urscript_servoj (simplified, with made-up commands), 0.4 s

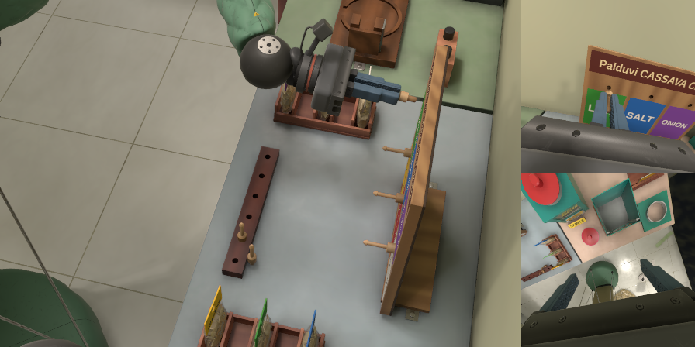R joints 131 50 -108 105 -61 97 -127, 694 -257 1227, 0 0 -100, 0 -100 0, 110. L joints 80 83 -87 131 -2 -59 92, 740 473 1031, 98 19 -10, 19 -98 0, 7. Torso joints 566. Base. Camera 902 -349 1950, -25 52 -81, 90 43 -1
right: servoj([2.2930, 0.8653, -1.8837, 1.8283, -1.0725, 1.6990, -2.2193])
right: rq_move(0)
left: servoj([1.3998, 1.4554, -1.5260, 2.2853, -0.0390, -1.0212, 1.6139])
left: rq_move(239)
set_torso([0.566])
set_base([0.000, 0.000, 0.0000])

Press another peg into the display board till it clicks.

right: servoj([2.2939, 0.8662, -1.8835, 1.8297, -1.0723, 1.6992, -2.2187])
left: servoj([1.3597, 1.4444, -1.5330, 2.2663, -0.2072, -1.0238, 1.7139])
left: rq_move(255)
set_base([0.000, 0.000, -0.0002])
